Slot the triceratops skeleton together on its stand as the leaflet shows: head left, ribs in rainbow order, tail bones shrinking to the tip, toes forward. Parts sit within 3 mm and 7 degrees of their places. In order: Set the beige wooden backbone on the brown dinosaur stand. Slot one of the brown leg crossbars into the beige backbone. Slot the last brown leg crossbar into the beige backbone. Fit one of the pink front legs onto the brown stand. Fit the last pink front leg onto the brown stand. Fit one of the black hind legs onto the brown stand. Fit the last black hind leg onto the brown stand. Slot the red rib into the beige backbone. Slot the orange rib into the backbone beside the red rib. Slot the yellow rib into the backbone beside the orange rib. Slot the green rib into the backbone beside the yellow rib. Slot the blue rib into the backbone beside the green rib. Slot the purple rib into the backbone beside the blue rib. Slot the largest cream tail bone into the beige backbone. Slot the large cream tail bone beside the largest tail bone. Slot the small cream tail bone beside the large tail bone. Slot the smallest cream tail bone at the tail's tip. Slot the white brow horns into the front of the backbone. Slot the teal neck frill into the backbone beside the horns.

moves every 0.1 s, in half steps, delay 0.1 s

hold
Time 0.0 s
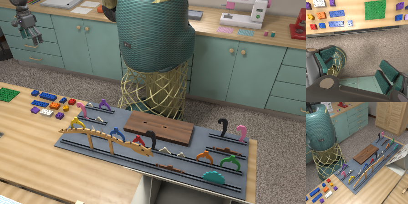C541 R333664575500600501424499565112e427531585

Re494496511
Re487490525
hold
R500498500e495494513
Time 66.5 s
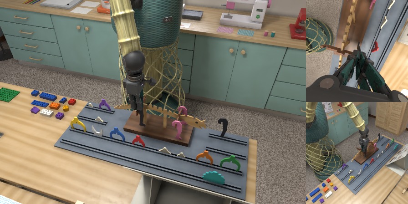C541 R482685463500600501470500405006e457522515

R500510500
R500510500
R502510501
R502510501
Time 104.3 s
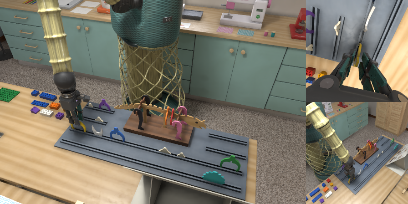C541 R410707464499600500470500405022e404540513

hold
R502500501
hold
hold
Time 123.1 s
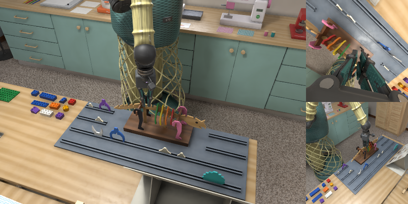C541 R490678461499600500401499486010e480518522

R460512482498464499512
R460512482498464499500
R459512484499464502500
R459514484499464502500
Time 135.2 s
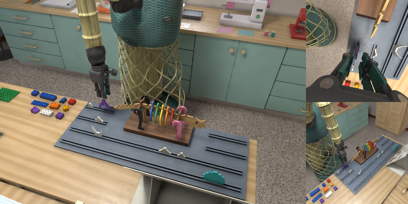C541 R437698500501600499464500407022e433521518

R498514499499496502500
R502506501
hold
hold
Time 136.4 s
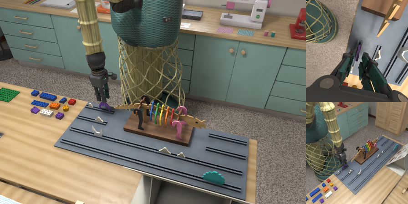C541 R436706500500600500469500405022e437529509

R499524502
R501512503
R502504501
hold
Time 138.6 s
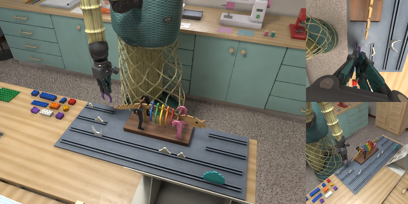C541 R444688496500600500439500421006e438514526

R556452473500538500500
R558456471500538500500
R558458471501538498500
R558462471501536498500
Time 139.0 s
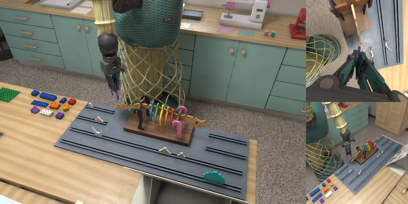C541 R456678490499600501419500441006e449508532

R559464469499536497500
R562464473500536500500
R563464471500536500500
R563468471500536500500
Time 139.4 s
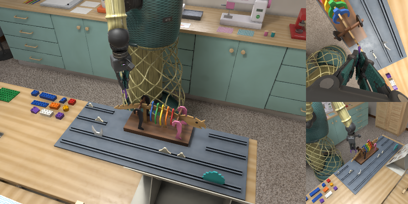C541 R469670484499600500406499466006e462505537

R562472468501536498500
R564476467501536498500
R566480468500536500500e573506510
R565496469500536500500e576514501
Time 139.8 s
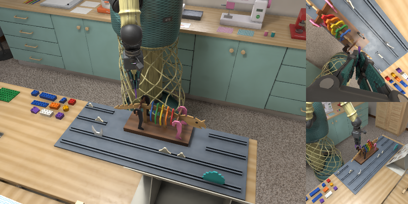C541 R483665476499600501400499493006e477505540

R558516473498536499500
R541542478498536499500
R523560487501536498500
R512566496501530498500
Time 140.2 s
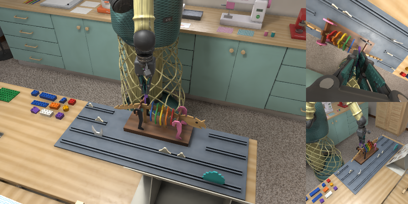C541 R492671472499600500401499516006e488510537

R505558498498524499500
R502540501498516499500
R499522502
R499510502
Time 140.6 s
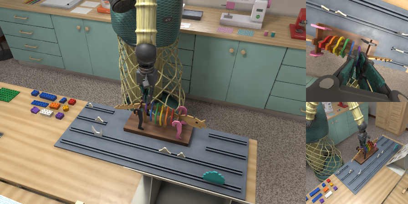C541 R493682472500600500405500532006e492518527

hold
R500500500
hold
hold
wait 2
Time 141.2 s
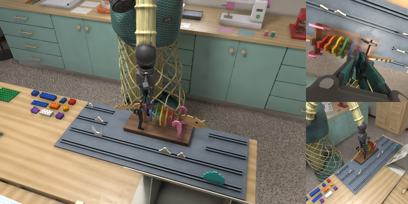C541 R493683471500600500405500532006e492518527

R500502500
R502506501497500501500
R503510499
R502510501497500501500
R500508500
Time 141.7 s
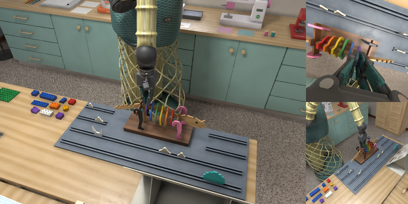C541 R493685471499600499405500532006e493519526

R499508502
R500510500
R500510500
R500508500
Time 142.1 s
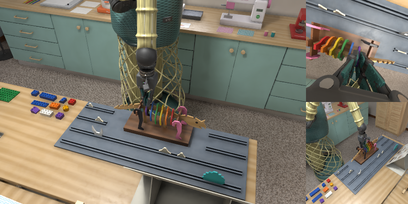C541 R493686471499600498405500532006e493520525

R501508503
R501508503
R500510500
R500510500
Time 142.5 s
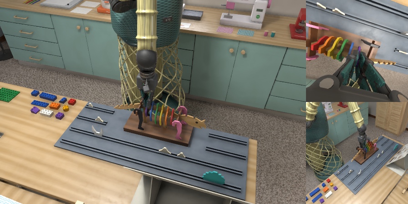C541 R493689471499600498405500531006e493522523

R500510500
R500506500
hold
hold
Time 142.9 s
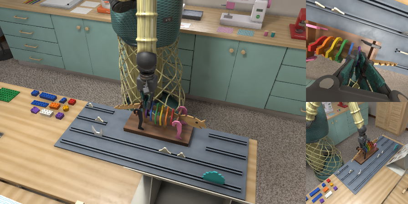C541 R493690471499600498405500531006e493523522

R502500501500500500510
R502500501500500500504
R500498500
R499488502
R499474502
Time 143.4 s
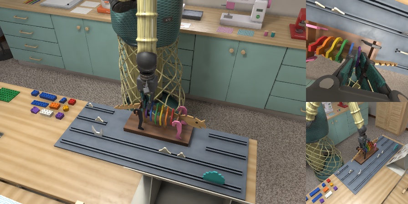C541 R493690471499600498405500531010e493522523

R501454503
R502438501500498500500
R504440495500490500500
R506456487500480500500
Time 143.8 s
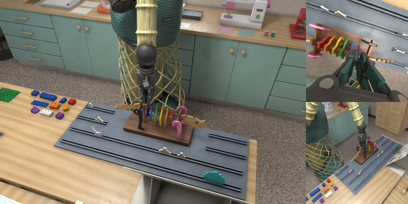C541 R493679471499600498405500530010e492515531

R512480472502472501500
R517502462502468501500
R521516458500464500500
R521520458500464500500
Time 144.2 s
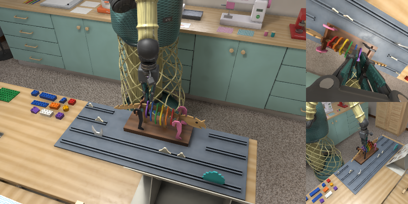C541 R496676465499600499400499509010e490517528

R518522460500464500500
R517524462498464499500
R519526462498464499500
R519526462498464499512
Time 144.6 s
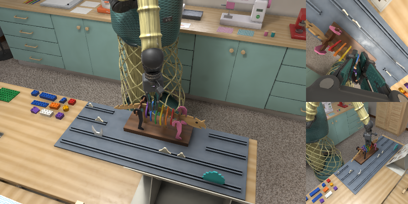C541 R500681456500600499402500481010e487523519

R517526462500464500500
R517526463500464500500
R517526463498464499500
R517526463498464499500
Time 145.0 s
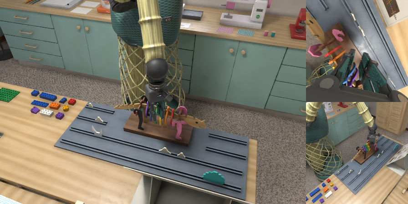C541 R504687448500600500410500455022e484530511

R517528463498464499500
R517530463498464499500
R516530465500464500500
R515530467500464500500
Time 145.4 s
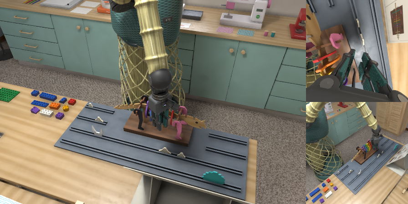C541 R508694440500600499426500433022e482538503

R515532467498464499500
R515536469498464499500
R513538473498466499500
R512540477500466500500
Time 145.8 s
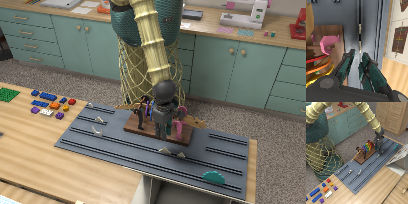C541 R511701433500600500447500415022e479547496

R507544486500466500500
R505544491498470499500
R501532496498482499500
R502520501
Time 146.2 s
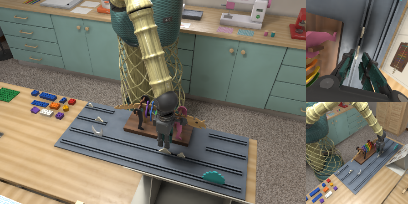C541 R512711430500600500468500405022e478555491

R503508503
R501504503
hold
hold
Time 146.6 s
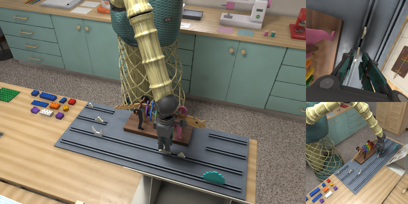C541 R513713430500600500469500405022e478556490

hold
R502512501
R502526501
R500536500501498503500
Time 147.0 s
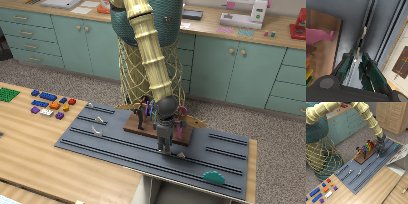C541 R513716430500600500469500405022e479559489

R500534500
R499524502500500500500
R499512502
R500504500
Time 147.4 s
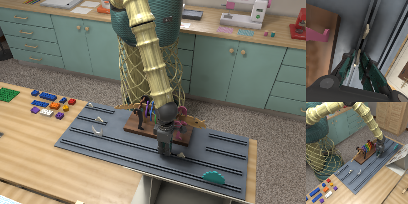C541 R512721430500600500470500405022e480562488

hold
hold
R500498500500500500478
hold
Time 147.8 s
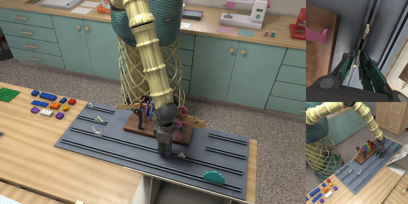C541 R512722430500600500470500405022e480563487

R502500501
hold
hold
hold
R499490502
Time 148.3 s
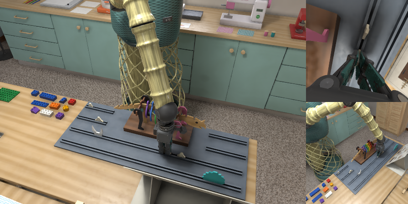C541 R513721430500600500470500405006e480563488

R499474502500502500500
R500452500500510500500
R499436502500520500500
R495430509502528501500
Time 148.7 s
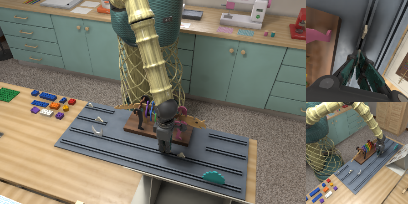C541 R512716430500600500467500406006e479559489

R489432513502534501500
R483438519502536501500
R477442530502536501500
R473448537500536500500
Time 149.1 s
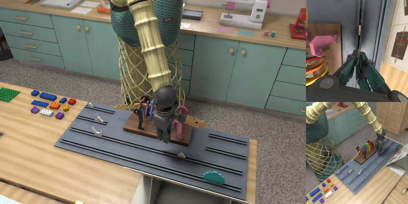C541 R510702433500600500445500416006e479547496

R471454541500536500500
R466460543502536501500
R465462547502538501500
R464466549502538501500
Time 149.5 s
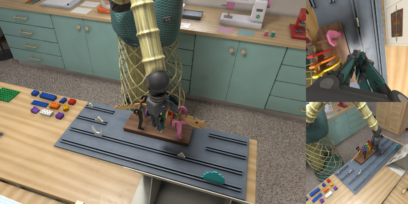C541 R502691442500600500422500437006e478532507

R464466551502536501500
R464468549502536501500
R462472548502536501500
R461474552502536501500
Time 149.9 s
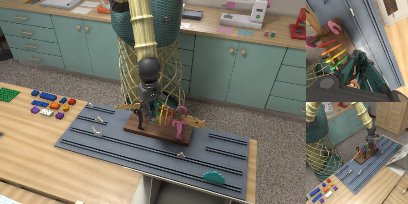C541 R494683453501600500408501461006e478523516

R461474552502536501500
R461474552502536501500
R461478552502536501500
R460484554502536501500
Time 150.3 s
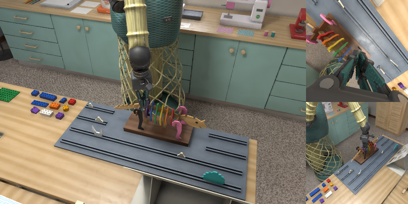C541 R486678464501600500401501488006e476515525

R460490554501536503500
R464506549499536502500
R469522542500534500500
R478540526502530501500
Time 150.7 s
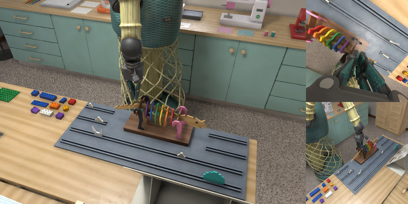C541 R478677475500600500401500515006e476512529

R490548511502526501500
R499540504500516500500
R502522501500506500500
R499508502
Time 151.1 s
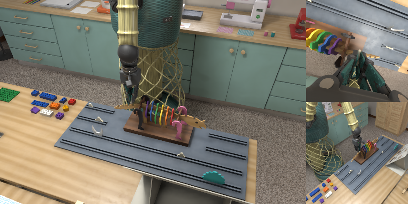C541 R476686478500600500405500530006e477516523

R500504500
hold
hold
hold
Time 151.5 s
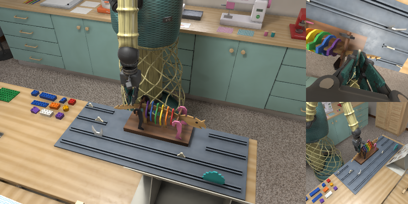C541 R476687478500600500405500531006e477518522

R499498502
hold
hold
hold
R502504501499500502500
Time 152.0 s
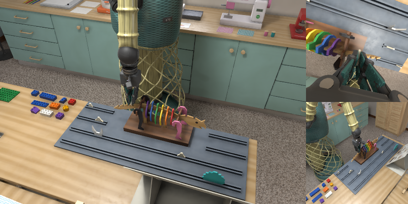C541 R475687478500600500405500531006e477517522

R503508499499500504500
R503510499499500504500
R500508500
R499508502
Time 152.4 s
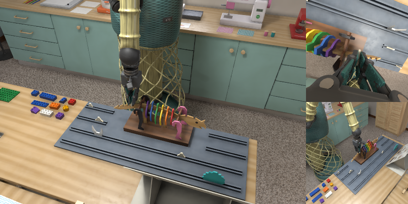C541 R476688477498600500405498531006e480519521

R499508502
R500510500
R500510500
R500510500
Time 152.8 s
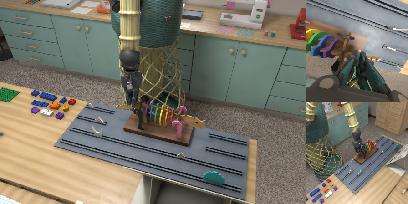C541 R476691478498600500405498531006e480520519

R500508500
R502508501
R502508501
R502508501
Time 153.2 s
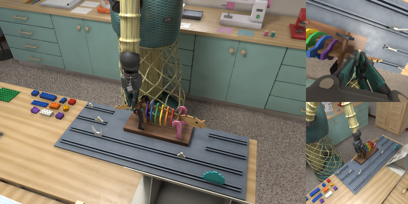C541 R476693477498600500405498531006e480522518

R500508500
R500506500
hold
hold
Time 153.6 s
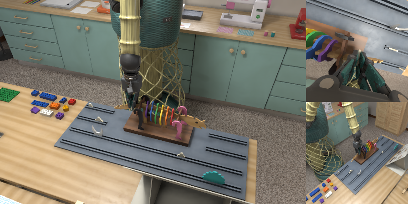C541 R476694477498600500405498531006e480523517

hold
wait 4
R502500501500500500510
R502500501500500500504
R500498500
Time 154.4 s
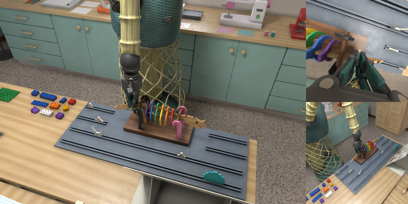C541 R476694477498600500405498531011e480523517

R499488502
R499476502
R502458501
R500444500
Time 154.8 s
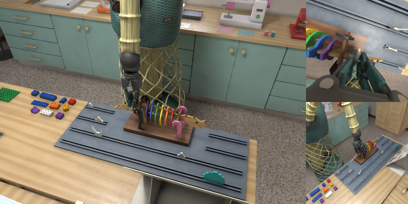C541 R476691478498600500405498531010e480519521

R494448500500494500500
R485464501500486500500
R473486499500476500500
R464506500500468500500
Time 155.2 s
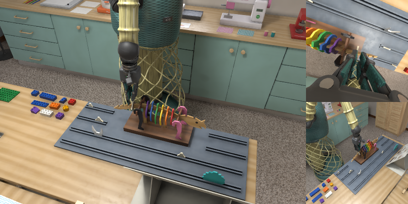C541 R474682478498600499403499526010e478514527

R460516501500464500500
R460520501500464500500
R463520502500464500500
R463522502500464500500
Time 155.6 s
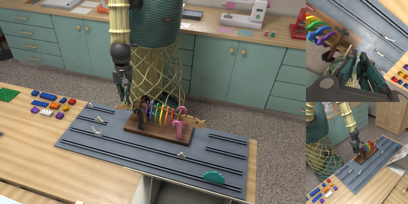C541 R465685478499600499400499497010e464516522

R463522502498464499500
R461522502498464499512
R463522502499464502500
R463522502499464502500
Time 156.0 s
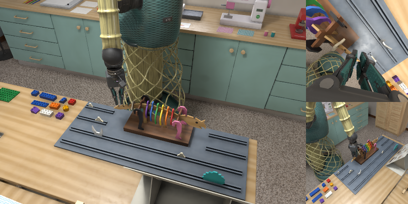C541 R457690478500600499405500470021e453519518

R466522501500464500500
R463524502500464500500
R461524502500464500500
R463524502499464502500
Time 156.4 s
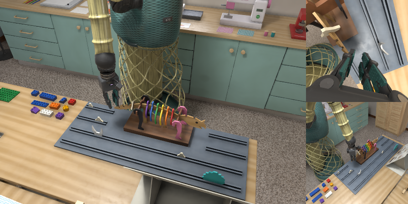C541 R449695479500600499416500445022e443523514

R466524501499464502500
R466524501500464500500
R466524501500464500500
R463526502498464499500
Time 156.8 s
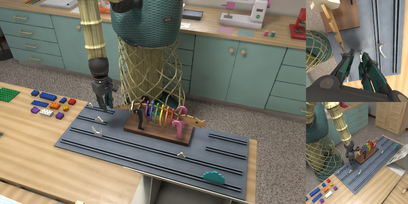C541 R442700479500600500432500427022e436526512

R468526502498464499500
R470528502500464500500
R472532503499466502500
R477536500499470502500
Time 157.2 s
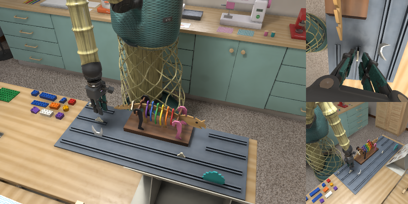C541 R434707479501600500457500410022e426533508

R487528500500480500500
R497518501500490500500
R499510502
R502504501
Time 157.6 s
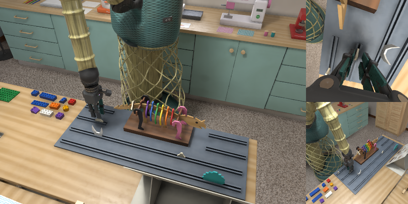C541 R431712479501600500470500405022e425537505

hold
hold
R499512502
R501526503499500502500
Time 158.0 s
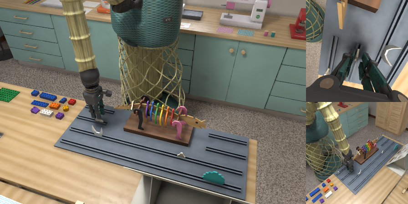C541 R431713479501600500469500405022e425538504

R501534503501500503500
R502532501
R500524500
R500512500
